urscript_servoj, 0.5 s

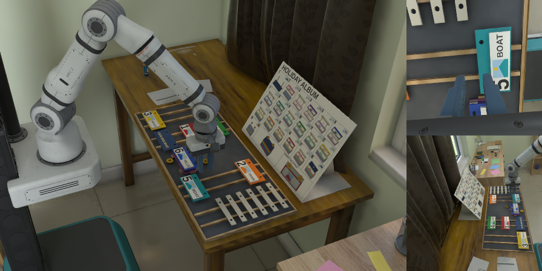R joints 38 27 108 0 45 -128, 455 -312 95, 0 1 -100, -100 1 0, 22. Torso joints 396. Camera -32 -1389 1112, 32 73 -60, 92 -40 1
servoj([0.6705, 0.4758, 1.8851, 0.0055, 0.7844, -2.2308])
rq_move(205)
set_torso([0.396])

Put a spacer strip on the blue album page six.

servoj([0.8141, 0.6853, 1.5974, -0.0006, 0.8582, -2.3707])
